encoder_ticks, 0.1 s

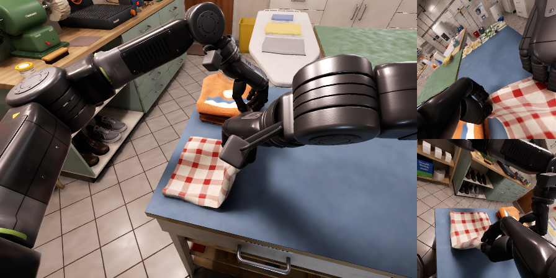R joints 121 27 -96 124 80 -61 60, 373 32 1005, 0 0 -100, 71 71 0, 0, tips 16 43 123, 21 57 125, 4 55 125, -13 51 122, -27 53 109. L joints 98 28 -75 81 105 -72 -25, 539 33 1005, 0 0 -100, -22 98 0, 0, tips 16 -41 123, 21 -56 125, 4 -57 125, -13 -52 122, -28 -54 109. Torso joints 230. Base. Head 14 40. Camera 126 21 1319, 67 19 -72, 25 -97 -2
3423,2355,961,3459,2962,1355,2726,0,16,43,123,21,57,125,4,55,125,-13,51,122,-27,53,109,3157,2365,1190,2966,3238,1234,1763,0,16,-41,123,21,-56,125,4,-57,125,-13,-52,122,-28,-54,109,230,0,0,2048,2210,2504

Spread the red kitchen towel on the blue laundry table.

3420,2344,964,3452,2965,1358,2719,0,16,50,120,21,49,122,4,54,123,-13,51,122,-27,53,109,3156,2373,1192,2969,3240,1232,1759,1,16,-48,120,20,-51,123,4,-55,124,-13,-53,122,-28,-55,109,230,0,0,2048,2210,2504
